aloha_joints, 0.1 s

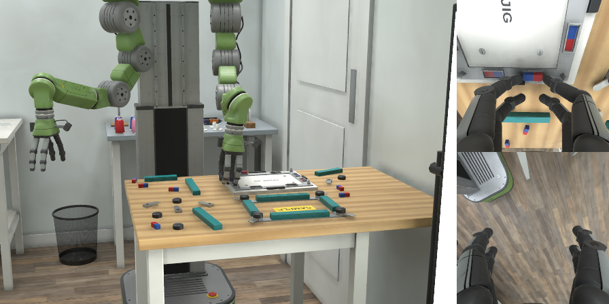R joints 50 -26 58 74 130 135 103, 306 -464 73, 0 1 -100, 92 -38 -1, 126, tips 18 -74 147, 18 74 147, -18 74 147, -18 -74 147. L joints -8 3 31 66 50 -123 -128, 518 106 35, 0 -12 -99, 100 -1 0, 32, tips 18 24 147, 18 -25 147, -18 -20 146, -18 19 146. Torso joints 766. Base. Camera 2313 -312 509, -95 22 -20, 23 97 0
[-0.138, 0.059, 0.536, 1.160, 0.869, -2.153, -2.243, 0.26, 0.018, 0.024, 0.147, 0.018, -0.025, 0.147, -0.018, -0.020, 0.146, -0.018, 0.019, 0.146, 0.870, -0.451, 1.008, 1.291, 2.268, 2.350, 1.791, 1.00, 0.018, -0.074, 0.147, 0.018, 0.074, 0.147, -0.018, 0.074, 0.147, -0.018, -0.074, 0.147, 0.766, 0.000, 0.000, 0.000]

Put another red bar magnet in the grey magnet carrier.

[-0.139, 0.048, 0.569, 1.167, 0.897, -2.199, -2.211, 0.32, 0.018, 0.029, 0.147, 0.018, -0.031, 0.147, -0.018, -0.026, 0.146, -0.018, 0.027, 0.146, 0.870, -0.452, 1.008, 1.291, 2.268, 2.350, 1.791, 1.00, 0.018, -0.074, 0.147, 0.018, 0.074, 0.147, -0.018, 0.074, 0.147, -0.018, -0.074, 0.147, 0.766, 0.000, 0.000, 0.000]
